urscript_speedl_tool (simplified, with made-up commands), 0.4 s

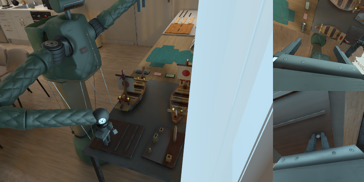R -243 879 722, 0 100 0, -38 0 -93, 18. L 12 284 1344, 0 100 0, -26 0 -96, 110. Camera 907, -5 58 81, 100 8 0

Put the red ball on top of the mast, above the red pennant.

right: speedl(in_tool([0.041, -0.075, -0.111, 0.00, 0.00, 0.00]), a=5)
right: rq_move(255)
left: speedl(in_tool([-0.001, 0.000, 0.000, 0.00, 0.00, 0.00]), a=5)
left: rq_move(0)
